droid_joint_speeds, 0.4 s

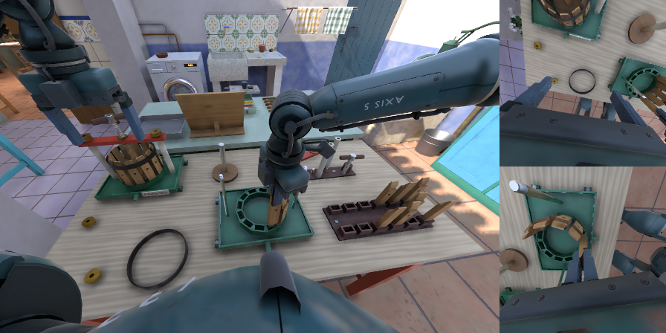R joints 118 18 -110 112 -68 71 -34, 356 -23 184, -1 0 -100, -87 -50 1, 6. L joints 146 67 -124 110 -64 103 -125, 369 338 319, -2 1 -100, 26 -96 -1, 110. Torso joints 336. Base. Head 7 43. Camera 112 10 509, 73 9 -68, 12 -99 0

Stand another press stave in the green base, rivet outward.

[-0.03, -0.01, -0.03, 0.01, -0.04, -0.03, 0.01, 1.00, 0.00, 0.00, 0.00, 0.00, 0.00, 0.00, 0.00, 0.00, 0.000, 0.000, 0.000, 0.000, 0.00, 0.00]
